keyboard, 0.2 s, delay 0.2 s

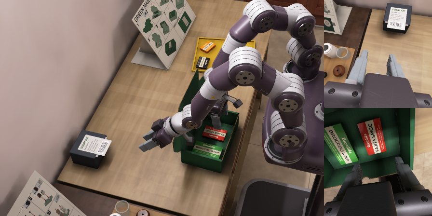R 127 1378 1148, 12 99 -2, 42 -4 91, 67. L -151 1268 966, -74 67 8, 25 16 96, 40. Base. Camera 1489, -6 75 66, 100 7 0

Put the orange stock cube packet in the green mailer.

R> d8 r7 w43 i2 e14 j2
